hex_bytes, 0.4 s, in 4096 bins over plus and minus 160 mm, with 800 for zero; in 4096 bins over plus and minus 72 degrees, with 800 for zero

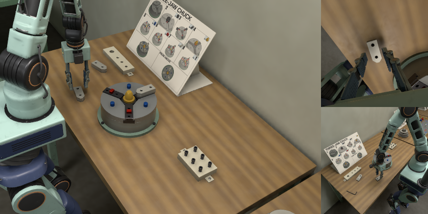R -244 986 1231, 0 100 0, 93 0 36, 46. Base. Camera 1049, 5 66 75, 100 -8 0

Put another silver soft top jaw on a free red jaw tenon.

7FF7F385A8087FA7E5AAE800800800
